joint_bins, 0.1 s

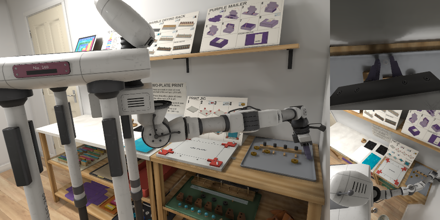R joints 2 91 -104 34 -91 76 -119, 979 147 822, 24 -13 -96, -47 -88 1, 27. Torso joints 592. Base. Camera 238 -739 1326, 5 97 -23, 99 -7 -7

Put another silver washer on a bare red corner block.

128 128 128 127 128 128 128 63 128 128 128 128
